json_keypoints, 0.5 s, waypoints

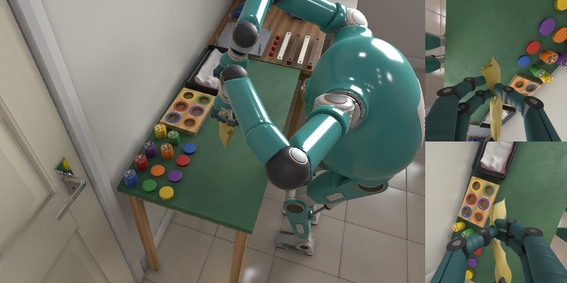R 437 111 238, 27 -20 -94, -91 -37 -18, 0, tips 0 -4 141, 12 5 143, -12 4 145. L 393 248 194, 14 -24 -96, 94 33 5, 3, tips 0 5 143, 12 -24 147, -12 -8 146. Base. Camera 181 1010 1009, 21 -62 -76, -94 -33 1
{"right": {"points": [404.5, 135.6, 350.6, 446.1, 114.9, 239.5, 427.9, 107.5, 235.8], "thumb": [0.0, -4.5, 140.6], "index": [11.5, 5.0, 143.1], "middle": [-11.5, 3.7, 144.7]}, "left": {"points": [375.9, 277.2, 309.1, 403.6, 251.7, 194.5, 381.5, 244.1, 193.3], "thumb": [0.0, 4.5, 142.7], "index": [11.5, -24.2, 146.5], "middle": [-11.5, -7.6, 146.2]}, "base": [0.0, 0.0, 0.000]}

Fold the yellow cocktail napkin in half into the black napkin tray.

{"right": {"points": [407.8, 83.1, 363.1, 463.6, 58.1, 259.4, 447.2, 47.4, 255.1], "thumb": [0.0, 15.8, 127.7], "index": [11.5, -11.1, 135.1], "middle": [-11.5, -18.2, 132.7]}, "left": {"points": [365.2, 215.9, 302.3, 405.0, 179.7, 194.5, 385.8, 169.4, 193.1], "thumb": [0.0, 4.1, 142.6], "index": [11.5, -24.4, 146.5], "middle": [-11.5, -6.1, 144.8]}, "base": [0.1, 0.0, 0.000]}
